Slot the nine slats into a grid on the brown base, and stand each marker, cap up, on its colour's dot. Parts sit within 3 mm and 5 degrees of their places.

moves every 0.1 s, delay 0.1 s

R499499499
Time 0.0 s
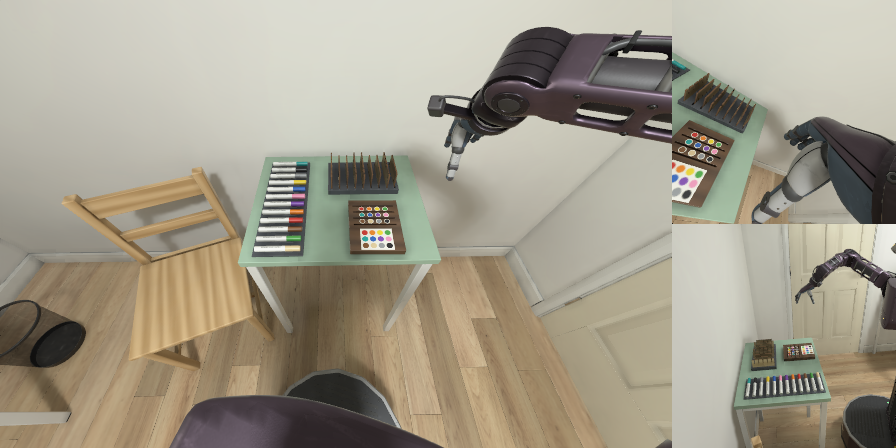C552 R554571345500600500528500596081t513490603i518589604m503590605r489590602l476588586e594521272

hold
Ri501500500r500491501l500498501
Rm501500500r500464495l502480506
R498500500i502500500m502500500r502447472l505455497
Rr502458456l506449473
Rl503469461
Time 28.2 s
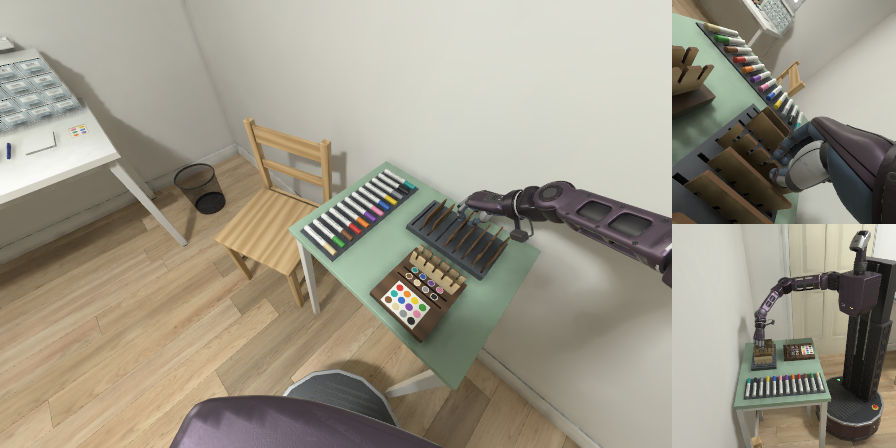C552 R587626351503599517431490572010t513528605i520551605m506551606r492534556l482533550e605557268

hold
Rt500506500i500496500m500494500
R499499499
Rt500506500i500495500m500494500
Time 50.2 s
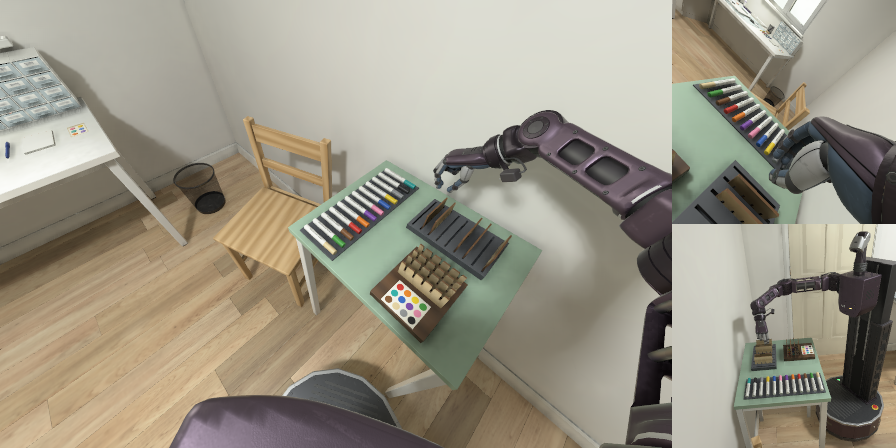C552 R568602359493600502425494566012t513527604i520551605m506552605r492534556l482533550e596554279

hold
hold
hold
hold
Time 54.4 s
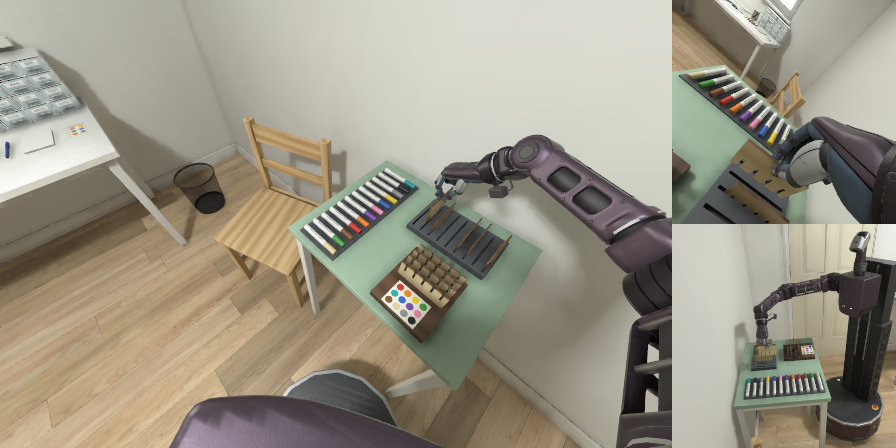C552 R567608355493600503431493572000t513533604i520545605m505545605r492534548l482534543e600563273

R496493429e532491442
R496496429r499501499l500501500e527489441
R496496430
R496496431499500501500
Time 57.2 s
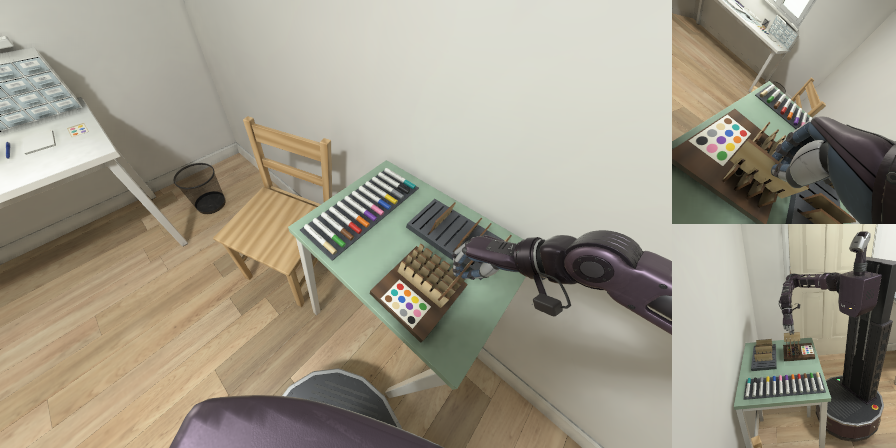C552 R565613307492600502432493573000t513533604i520545605m505545605r491535547l482535543e617560233

R499506500
R499507500
R499507500
R499506500i498493497m500495498r500501500
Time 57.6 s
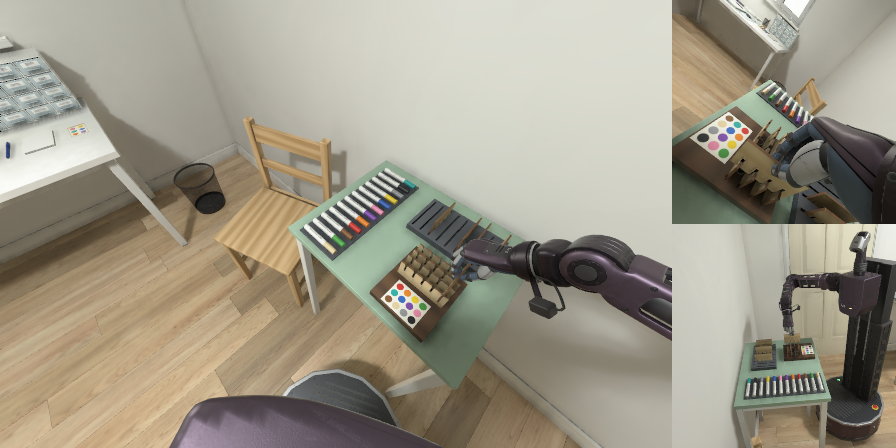C552 R565615307492600502432493573000t513533604i520545605m505545605r491535547l482535543e617561234

R499506500
R499506500
R499507500
R499506500
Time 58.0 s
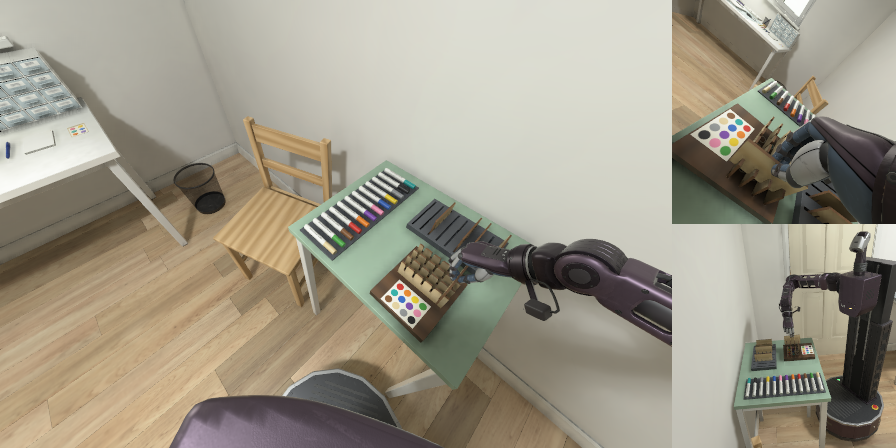C552 R565618307492600502432493573000t512533604i520545605m506546605r491536547l482535543e617561234

R499506500
R499506500
R498506500
R498506500
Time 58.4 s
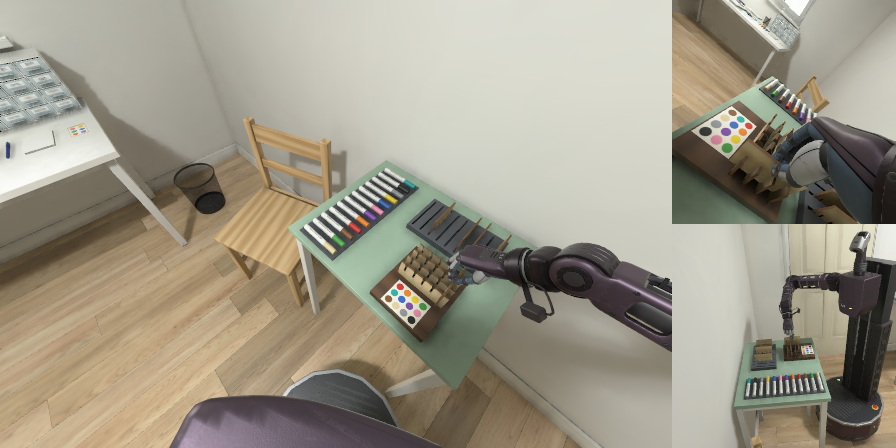C552 R565620307492600502432493573000t512533604i520545605m506546605r491536547l482535543e617562234

R499506500
R499505500
hold
hold
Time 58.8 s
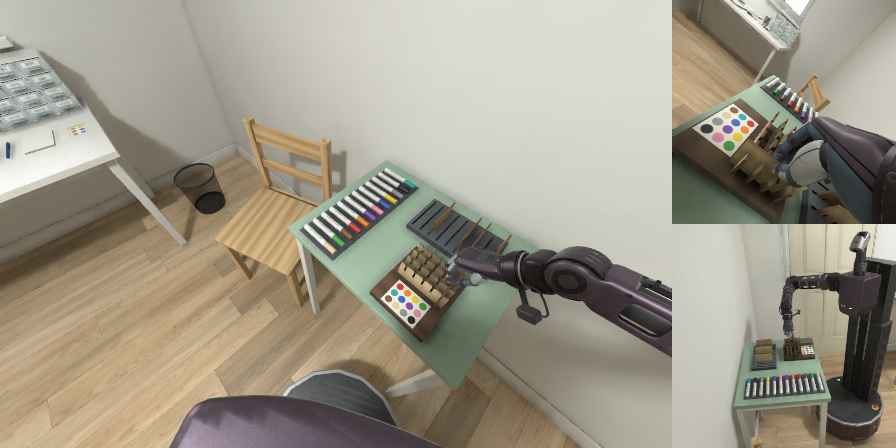C552 R565622307492600502432493573000t512533604i520545605m506546605r491536547l482535543e617563235

hold
hold
hold
R499499499
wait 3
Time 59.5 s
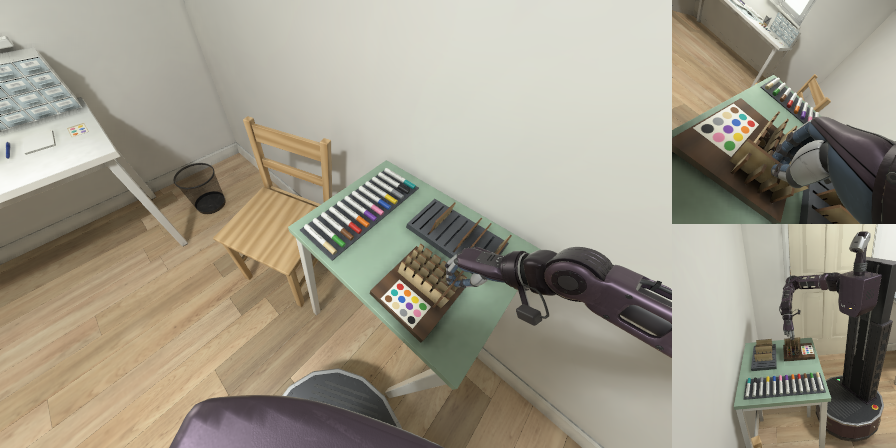C552 R565622307492600502432493573000t512533604i520545605m506546605r491536547l482535543e617563234

Rt501508497i499496498m499496498
Rt500502500i500499500m500499500
Rt500498500i500502500m500502500
Rt500497500i500504500m500504500
Rt500496500i500504500m500505500
Rt500497500
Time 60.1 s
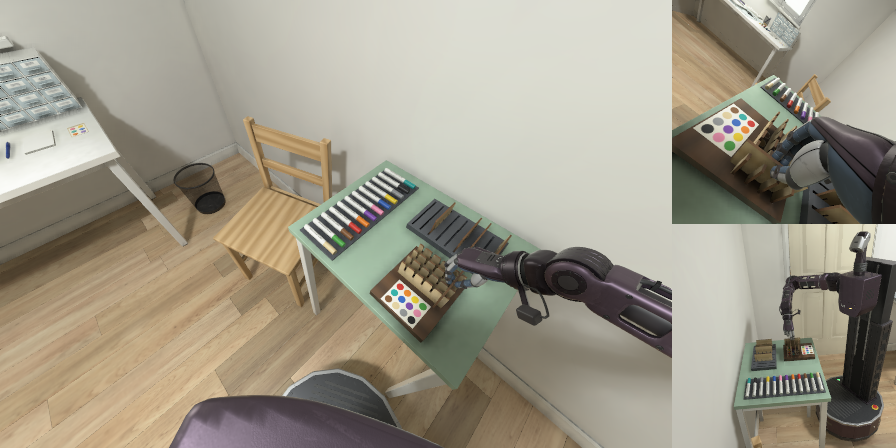C552 R565622307492600502432493573007t512530604i520549605m506549605r491536547l482535543e617563234

Rt500498500i500502500r500500503l500500502
Rt500499500l500498504
Rt500499500i500501500r500498506l501497504
Rr500499503l501499504
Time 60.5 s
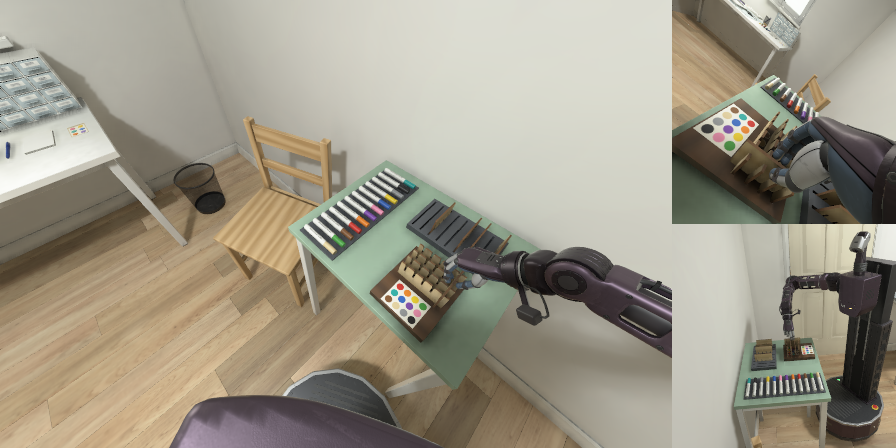C552 R565622307492600502432493573011t512528604i520551605m506551605r491535551l482533546e617563234

Rm499500500r500500503l500500502
Rr500500502
Rl500500501
R499499500
R499491503r500499501
